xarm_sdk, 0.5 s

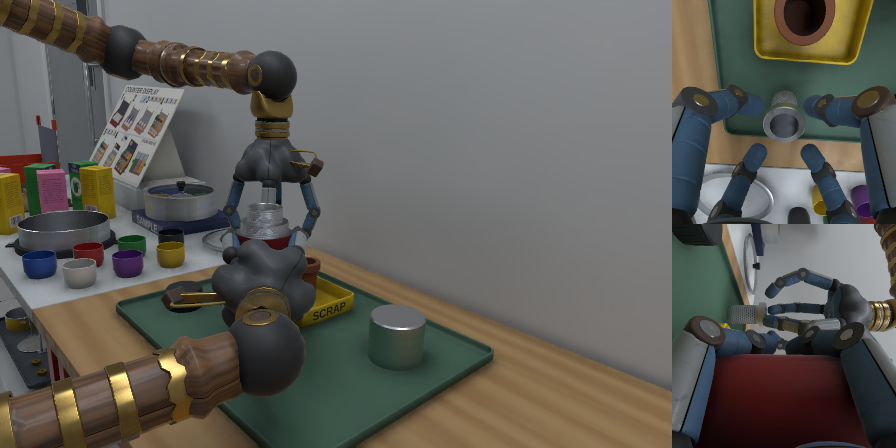R 634 0 113, 20 98 0, 68 -14 72, 24, tips 0 -23 171, 17 -1 170, -2 20 171, -16 1 171. L 679 156 94, 0 0 -100, -30 -95 0, 62, tips 0 41 179, 42 0 179, 0 -41 179, -41 0 179. Camera 490 -713 370, 33 91 -27, 94 -33 4
right.set_servo_cartesian([634.4, 0.4, 113.0, 90.3, -44.1, 168.1])
right.set_gripper_position(105)
right.move_thumb(0.0, -23.3, 171.1)
right.move_index(16.8, -1.0, 169.9)
right.move_middle(-1.5, 20.4, 170.8)
right.move_ring(-16.2, 0.9, 171.0)
left.set_servo_cartesian([679.2, 156.3, 94.1, -179.8, -0.1, -17.5])
left.set_gripper_position(271)
left.move_thumb(0.0, 40.9, 178.9)
left.move_index(42.1, 0.4, 178.5)
left.move_middle(0.4, -40.9, 178.8)
left.move_ring(-41.2, -0.2, 178.7)

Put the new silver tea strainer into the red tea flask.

right.set_servo_cartesian([634.4, 0.8, 110.3, 89.9, -44.7, 168.4])
right.set_gripper_position(39)
right.move_thumb(-3.0, -7.2, 162.5)
right.move_index(-3.7, 18.1, 157.5)
right.move_middle(18.4, 3.4, 160.8)
right.move_ring(0.2, -17.9, 161.5)
left.set_servo_cartesian([678.9, 155.5, 78.6, -179.8, -0.1, -17.5])
left.set_gripper_position(195)
left.move_thumb(0.0, 31.2, 178.9)
left.move_index(34.8, 0.4, 178.6)
left.move_middle(0.4, -31.7, 178.8)
left.move_ring(-32.0, -0.2, 178.8)
